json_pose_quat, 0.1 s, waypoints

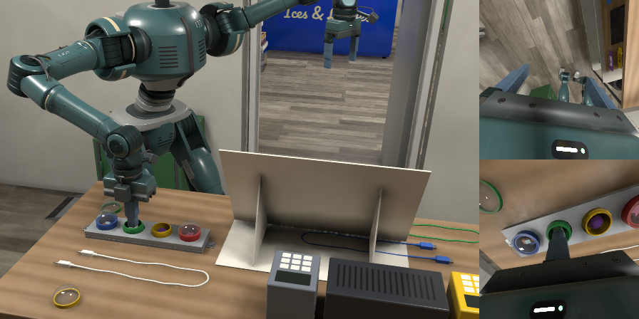R 453 -423 820, 0 0 -100, 87 50 0, 0. L 499 290 1095, 0 0 -100, 0 -100 0, 110. Base. Camera 1387 -963 1492, -65 62 -43, 69 73 1
{"right": {"position": [0.453, -0.423, 0.820], "rotation": [0.000, -0.501, -0.866, 0.000], "gripper": 0.000}, "left": {"position": [0.499, 0.290, 1.095], "rotation": [0.000, -1.000, -0.001, 0.000], "gripper": 0.110}, "base": [0.000, 0.000, 0.000]}

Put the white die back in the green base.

{"right": {"position": [0.452, -0.423, 0.820], "rotation": [0.002, -0.527, -0.850, 0.005]}, "left": {"position": [0.500, 0.290, 1.095]}, "base": [0.001, 0.000, 0.001]}
